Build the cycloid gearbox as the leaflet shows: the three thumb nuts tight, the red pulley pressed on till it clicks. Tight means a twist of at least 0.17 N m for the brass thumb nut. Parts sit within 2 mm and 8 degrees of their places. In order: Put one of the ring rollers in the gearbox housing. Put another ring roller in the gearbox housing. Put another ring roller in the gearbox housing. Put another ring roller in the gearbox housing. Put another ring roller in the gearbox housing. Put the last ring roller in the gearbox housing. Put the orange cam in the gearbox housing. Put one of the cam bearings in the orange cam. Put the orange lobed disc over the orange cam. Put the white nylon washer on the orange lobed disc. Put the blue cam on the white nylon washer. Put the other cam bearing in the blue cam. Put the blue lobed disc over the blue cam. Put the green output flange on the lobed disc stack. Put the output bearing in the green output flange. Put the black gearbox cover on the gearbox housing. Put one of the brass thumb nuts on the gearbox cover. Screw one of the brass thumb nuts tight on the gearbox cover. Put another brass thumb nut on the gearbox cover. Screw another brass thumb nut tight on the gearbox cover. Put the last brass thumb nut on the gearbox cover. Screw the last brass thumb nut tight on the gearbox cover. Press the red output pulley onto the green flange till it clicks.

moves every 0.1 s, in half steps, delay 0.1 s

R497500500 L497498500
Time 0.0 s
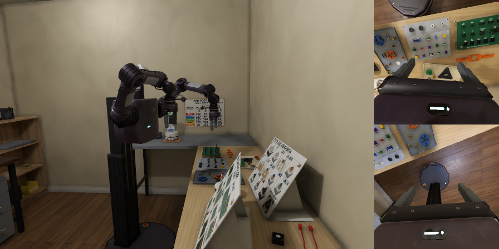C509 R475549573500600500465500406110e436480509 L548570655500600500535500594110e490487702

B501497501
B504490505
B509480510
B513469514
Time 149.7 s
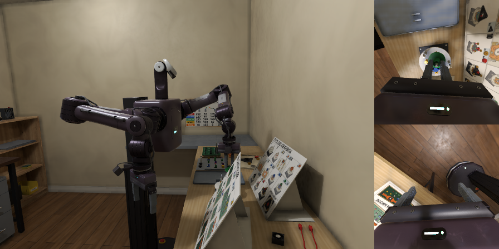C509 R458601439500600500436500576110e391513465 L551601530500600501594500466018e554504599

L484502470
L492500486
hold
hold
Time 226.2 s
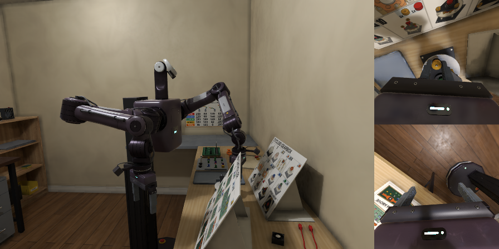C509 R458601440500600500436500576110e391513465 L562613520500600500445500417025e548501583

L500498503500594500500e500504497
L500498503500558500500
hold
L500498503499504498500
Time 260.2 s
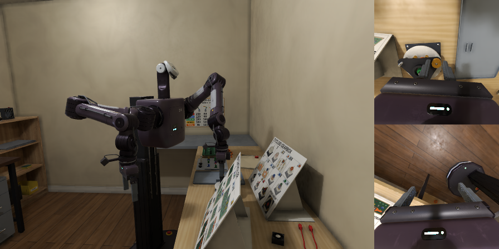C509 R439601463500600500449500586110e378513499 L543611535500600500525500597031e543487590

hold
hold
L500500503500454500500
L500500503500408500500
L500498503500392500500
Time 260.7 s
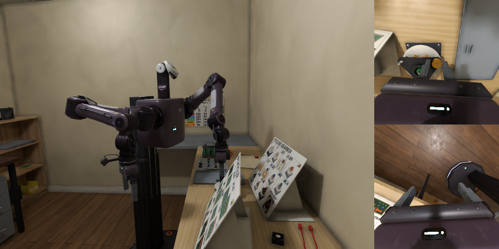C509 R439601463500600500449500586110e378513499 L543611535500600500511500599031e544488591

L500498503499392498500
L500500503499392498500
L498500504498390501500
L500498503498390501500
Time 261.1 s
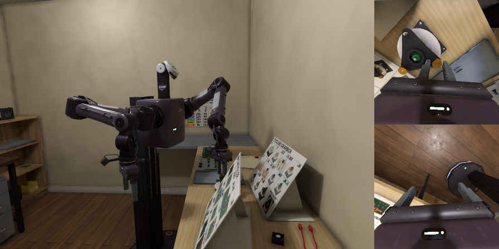C509 R439601463500600500449500586110e378513499 L543611535501600500435500576031e551494594

L500498503500392500500e519528506
L498500501500392500500
L498500501500392500500
L500498503500392500500
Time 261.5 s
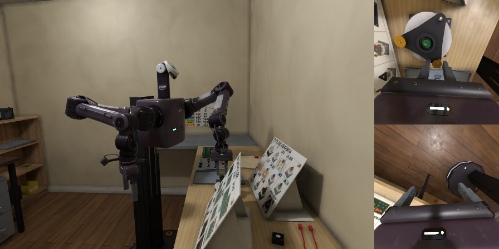C509 R439601463500600500449500586110e378513499 L543611535500600500400500502031e557501597

L500498503499392498500e513526505
L500500503499392498500
L500500503500392500500
L498498501500390500500
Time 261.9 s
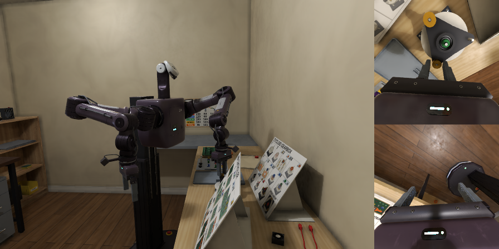C509 R439601463500600500449500586110e378513499 L543611535501600500431500428031e561508599

L498498501500392500500e510526503
L498500504498392501500
L500500503500392500500e500508497
L500500503500392500500e499498498
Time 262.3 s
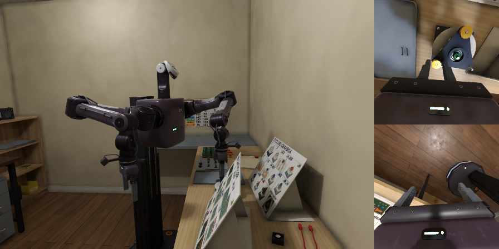C509 R439601463500600500449500586110e378513499 L543611535500600500507500400031e563514601

L498498501499392498500e497496495
L498498504500390500500e499504496
L500498503500398500469e498494497
L500500503498438501500
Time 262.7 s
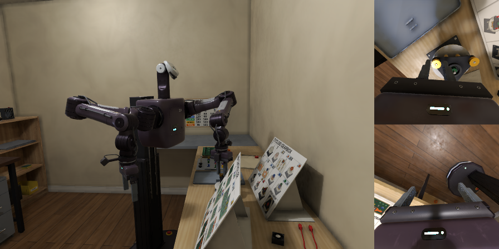C509 R439601463500600500449500586110e378513499 L543611535501600500578500438031e563514600

L498498504500478500500e497492500
hold
L500498500
hold
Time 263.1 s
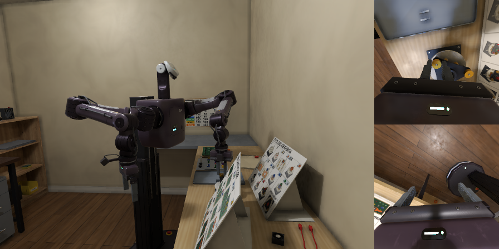C509 R439601463500600500449500586110e378513499 L543611535500600500593500463024e563513600

L500498500499508498500
L500498500500548500500
L500498500500588500500
L500498500498606501500e488470494
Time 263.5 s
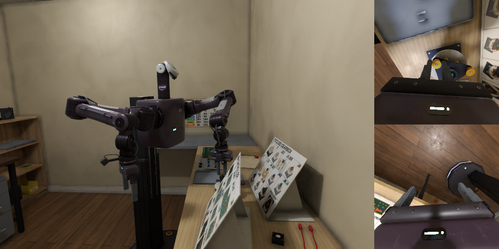C509 R439601463500600500449500586110e378513499 L543611535500600501586500449024e562512600

L498498501498610501500
L498498501499608498500
L498498501499608498500e480468489
L498498501500610500500
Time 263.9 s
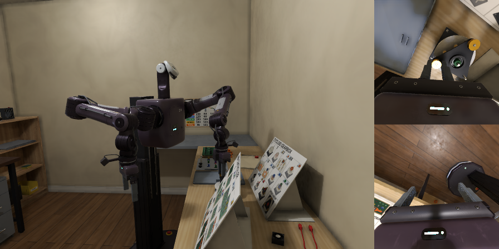C509 R439601463500600500449500586110e378513499 L543611535500600500522500402024e559506598

L500498503500610500500
L500498503500608500500e479470488
L500498503500608500500
L500498503500608500500
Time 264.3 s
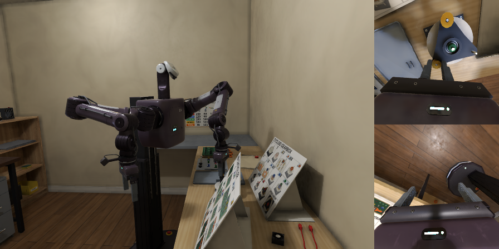C509 R439601463500600500449500586110e378513499 L543611535500600500442500419024e555499596

L500498503500608500500e472470485
L500498503500610500500
L500498503500608500500
L501498504499608498500e481486491
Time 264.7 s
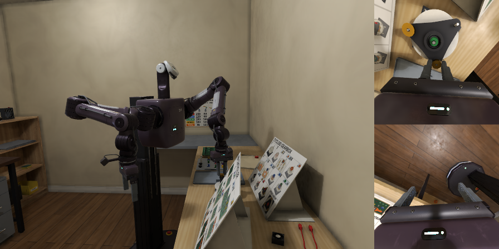C509 R439601463500600500449500586110e378513499 L542611535500600500401500488024e549492593

L501498504499608498500e493496497
L501498504502608499500e494498495
L502498503502610499500e497500495
L502498503500608500500e500502497
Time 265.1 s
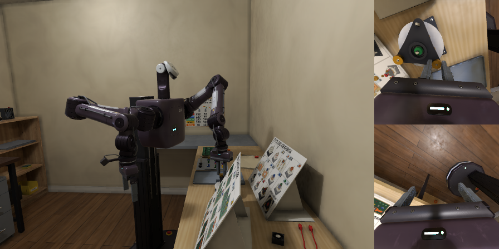C509 R439601463500600500449500586110e378513499 L542611535500600500424500565024e547490592

L502498503500608500514e500502497
L502498503500608500507e500502497
L502498503499602498500
L501498502499562498500
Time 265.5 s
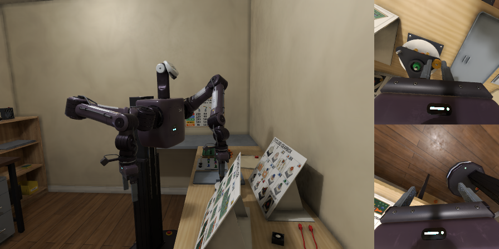C509 R439601463500600500449500586110e378513499 L542611535500600500497500600024e547490592

L501498502502522499500
hold
hold
hold
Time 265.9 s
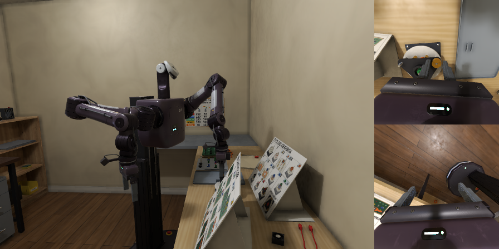C509 R439601463500600500449500586110e378513499 L543611535500600500526500597031e545489591

hold
L497500502498454501500
L497500502498408501500
L500498503500394500500
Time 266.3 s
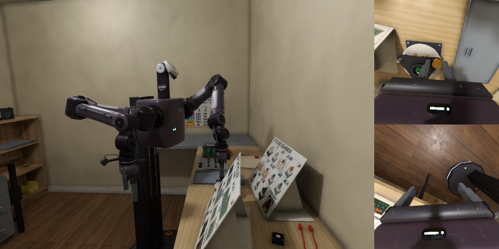C509 R439601463500600500449500586110e378513499 L542611535500600500501500600031e546490592

L501498502499394498500
L500500503499394498500
L498500504500394500500
L500498503500394500500
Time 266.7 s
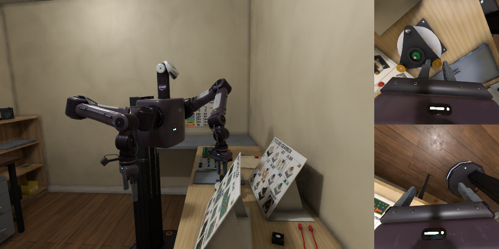C509 R439601463500600500449500586110e378513499 L543611535500600500428500570031e553496595

L498498501500394500500
L498500501500394500500
L500500503500394500500e515526507
L500498503499394498500
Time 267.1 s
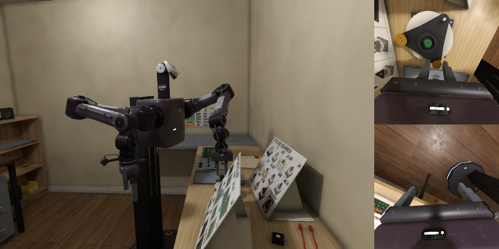C509 R439601463500600500449500586110e378513499 L543611535500600500400500495031e558503597

L500498503499394498500
L500500503498394501500
L500500503498394501500
L498498501500392500500e508524501
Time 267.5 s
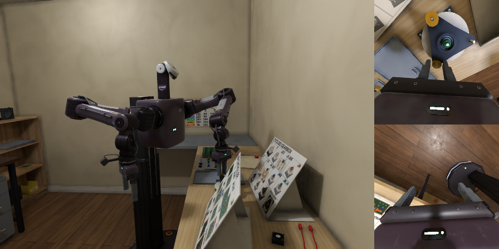C509 R439601463500600500449500586110e378513499 L543611535500600500435500424031e561510600

L498498501500394500500
L498500501500394500500e502514496
L498500504500394500500e500506497
L498498504500394500500e498496497
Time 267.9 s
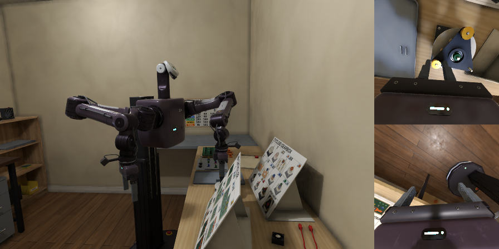C509 R439601463500600500449500586110e378513499 L543611535500600500510500401031e563514600

L500498503500394500500e498498497
L500498503500394500500e497498495
L500500503500392500500e499498498
L500500503500394500500e500506497
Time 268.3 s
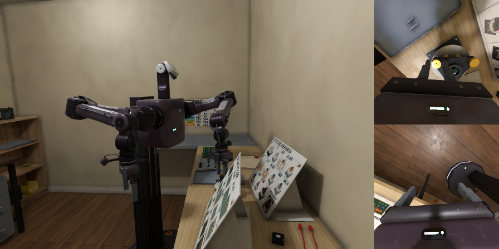C509 R439601463500600500449500586110e378513499 L543611535500600500579500439031e563514600

L500498503500402500469e499502496
L500498503500438500500
hold
hold
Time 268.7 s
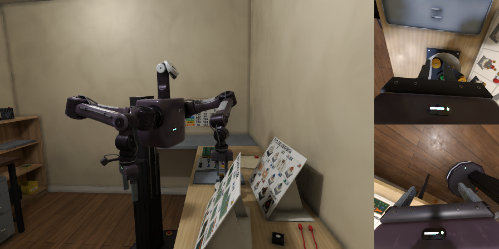C509 R439601463500600500449500586110e378513499 L543611535500600500600500493031e563514600

hold
hold
L501498502499506498500
L501498502499544498500e493480497
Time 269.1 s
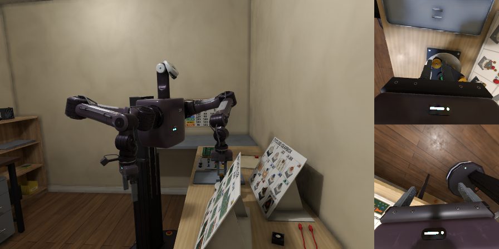C509 R439601463500600500449500586110e378513499 L542611535500600500600500492024e563514600

L501498502500586500500
L501498502500604500500
L501498502500608500500e486470490
L501498502500608500500
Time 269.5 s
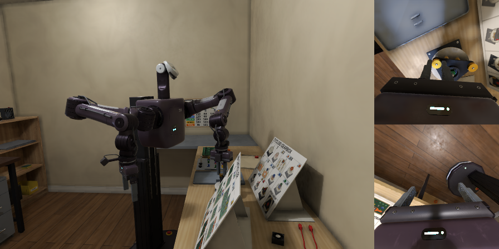C509 R439601463500600500449500586110e378513499 L542611535500600500569500427024e561508599

L501498502499608498500
L501498502499608498500e480466489
L501498502499606498500
L500498503499606498500
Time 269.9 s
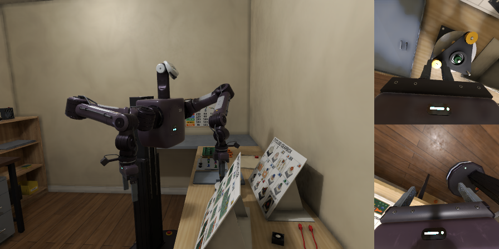C509 R439601463500600500449500586110e378513499 L542611535500600500504500400024e558503598

L500498503499608498500
L500498503500608500500e474468484
L500498503500606500500
L501498502499606498500
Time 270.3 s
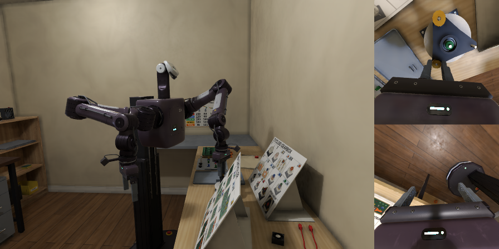C509 R439601463500600500449500586110e378513499 L542611535500600500430500429024e553497595

L501498502499608498500e468472483
L501498502500606500500
L501498502502606499500e483488490
L501498502499606498500e500502497
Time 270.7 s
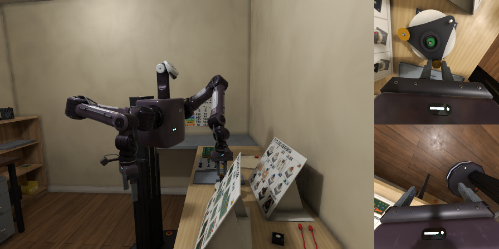C509 R439601463500600500449500586110e378513499 L542611535500600500400500502024e547491592

L501498502499606498500e499500498
L501498502499608498500e498500497
L501498502499606498500e502504499
L501498502500606500500e498500497
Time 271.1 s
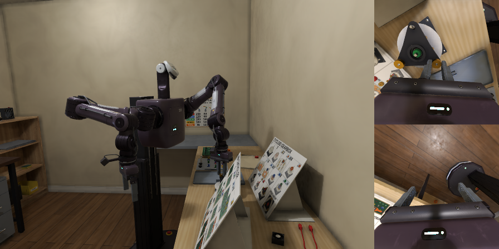C509 R439601463500600500449500586110e378513499 L542611535500600500433500574024e547490592

L501498502500606500515e495498496
L501498502499608498507
L501498502499600498500
L501498502500560500500
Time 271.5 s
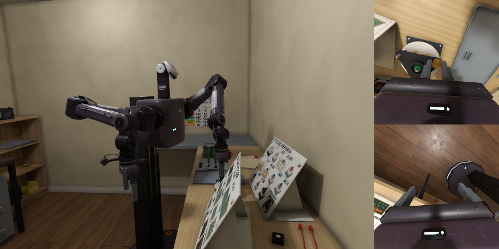C509 R439601463500600500449500586110e378513499 L543611535500600500507500600029e546489591

L498500504500520500500
hold
L500500503500500500500
hold
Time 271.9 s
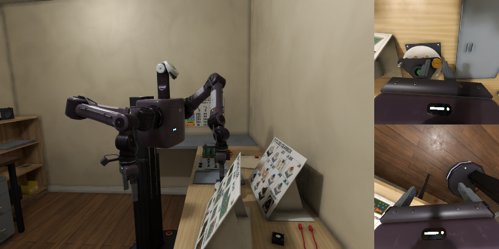C509 R439601463500600500449500586110e378513499 L543612535500600500525500597031e543488590

hold
hold
L497498502500454500500
L498498504500410500500
L500498503500394500500
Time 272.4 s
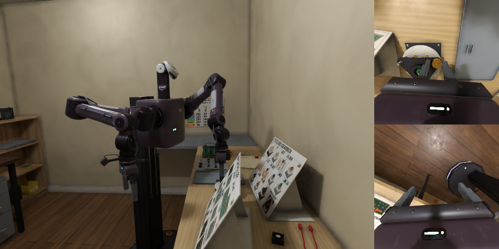C509 R439601463500600500449500586110e378513499 L542612535500600500511500599031e545488591

L501500502499394498500
L500500503499394498500
L500498503500394500500
L498498501498394501500
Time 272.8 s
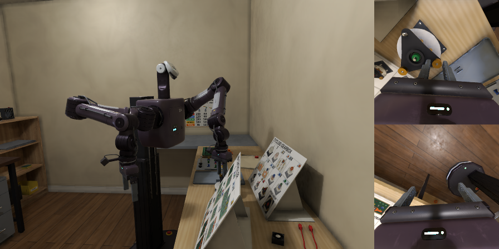C509 R439601463500600500449500586110e378513499 L543612535501600500436500577031e551495594

L498500501498394501500
L500500503500394500500e517526507
L500498503500394500500
L498498504500392500500
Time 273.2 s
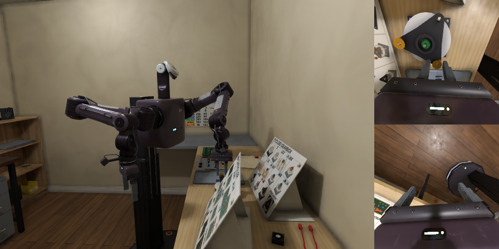C509 R439601463500600500449500586110e378513499 L543612535500600500400500496031e558503598

L498500504500394500500
L500500503500394500500
L500498503500394500500e511526502
L498498501500394500500
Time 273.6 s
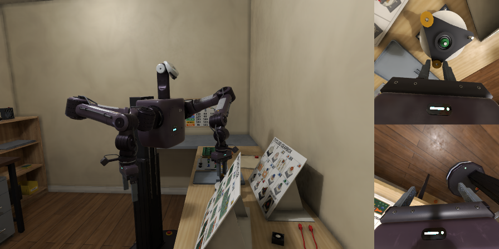C509 R439601463500600500449500586110e378513499 L543612535500600500428500431031e561509599

L498500501499394498500
L500500503500394500500
L500498503500394500500e502510499
L500500503500392500500e497498495
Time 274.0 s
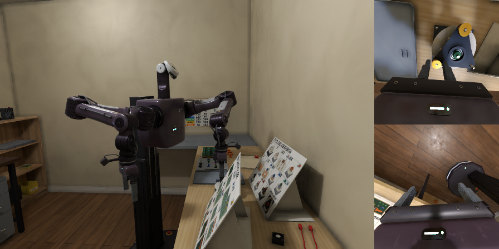C509 R439601463500600500449500586110e378513499 L543611535500600500500500400031e563515601

L498498501500394500500e497496495
L500498503500394500500e499498498
L500498503500394500500e498496497
L498500504500394500500e499502496
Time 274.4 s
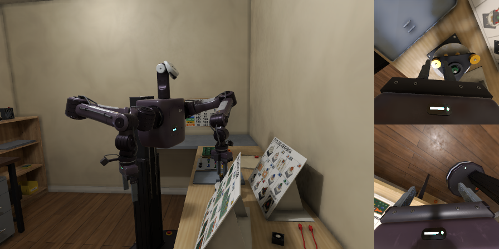C509 R439601463500600500449500586110e378513499 L543611535500600500573500432031e563514600

L498500504500400500469
L500500503500438500500
hold
hold
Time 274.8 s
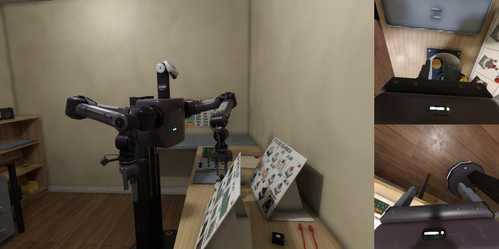C509 R439601463500600500449500586110e378513499 L543612535500600500600500492031e564516601

L498498501500500500500
L501498502
L501498502497508500500
L501498502497548500500e493480497
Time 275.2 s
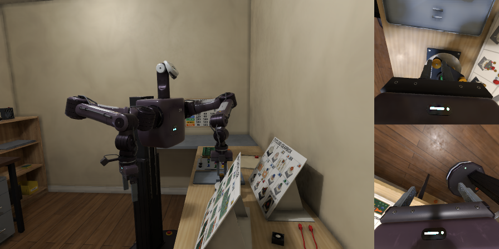C509 R439601463500600500449500586110e378513499 L542612535500600501600500493024e564516600

L501498502500592500500
L501498502502612499500
L501498502499616498500
L501498502499616498500e483464490
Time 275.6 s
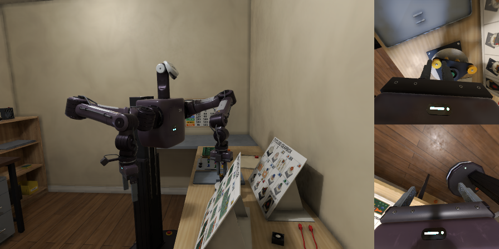C509 R439601463500600500449500586110e378513499 L542612535500600500580500440024e562512600

L501498502499616498500
L501498502499616498500
L501498502499616498500e478466486
L501498502499616498500
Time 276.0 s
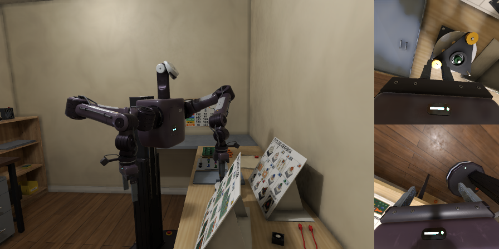C509 R439601463500600500449500586110e378513499 L542612535500600500505500400024e559505598

L500498503500616500500
L498498504502616499500
L498498504500616500500e471466484
L498498504502616499500
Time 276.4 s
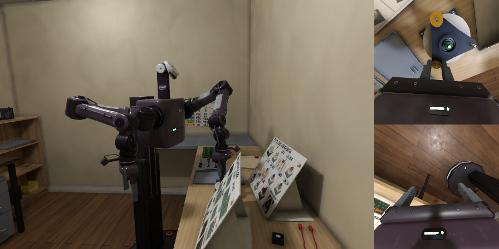C509 R439601463500600500449500586110e378513499 L543612535500600500426500433024e554498596

L500498503502616499500
L501498504500616500500
L501498504500616500500e483486493
L501498504499616498500e495498496
